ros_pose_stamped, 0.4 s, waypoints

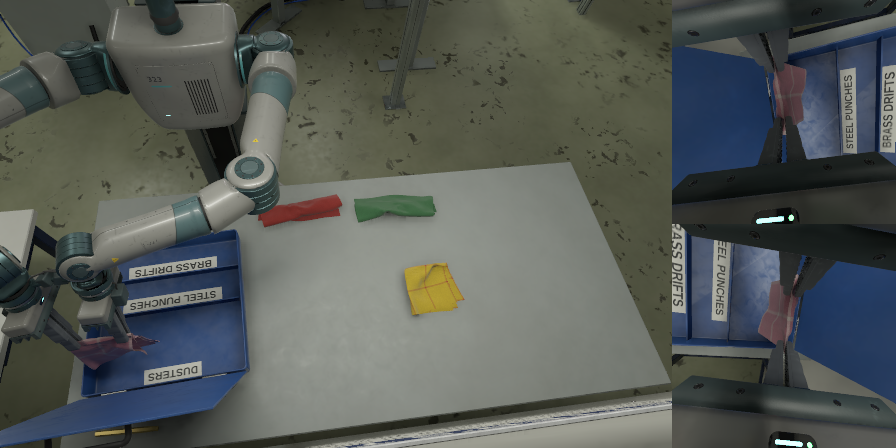R 728 -244 1100, 32 11 -94, 94 6 33, 4. L 722 -141 1101, 33 -6 -94, -94 -6 -32, 7. Base. Camera 964 276 2045, -45 8 -89, 11 99 4
right_pose: {position: {x: 0.7280, y: -0.2442, z: 1.0997}, orientation: {x: 0.669, y: 0.723, z: 0.152, w: 0.081}}
right_gripper: {position: 0.0042}
left_pose: {position: {x: 0.7216, y: -0.1405, z: 1.1005}, orientation: {x: -0.714, y: 0.679, z: -0.143, w: 0.091}}
left_gripper: {position: 0.0073}
base: {forward: 0.0000, left: 0.0000, turn_left: 0.000}

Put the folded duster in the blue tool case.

right_pose: {position: {x: 0.8004, y: -0.2405, z: 1.0217}, orientation: {x: 0.655, y: 0.720, z: 0.196, w: 0.120}}
right_gripper: {position: 0.0061}
left_pose: {position: {x: 0.7937, y: -0.1368, z: 1.0230}, orientation: {x: -0.706, y: 0.670, z: -0.183, w: 0.136}}
left_gripper: {position: 0.0047}
